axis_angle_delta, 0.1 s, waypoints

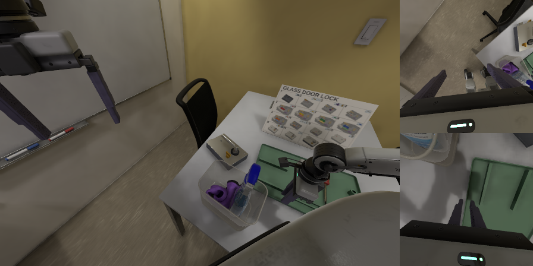R 211 -426 52, 0 0 -100, 61 -79 0, 22. L 465 121 407, 0 0 -100, 0 -100 0, 128. Base. Head -23 43. Camera 146 -32 597, 67 -29 -68, -39 -92 0

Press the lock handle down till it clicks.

right position: 0.1 0.0 -0.1; rotation: 0.23 0.39 0.89 0.2
left position: 0.0 0.0 0.0
base: 0.0 0.0 0.0
head: 0.6 -0.1
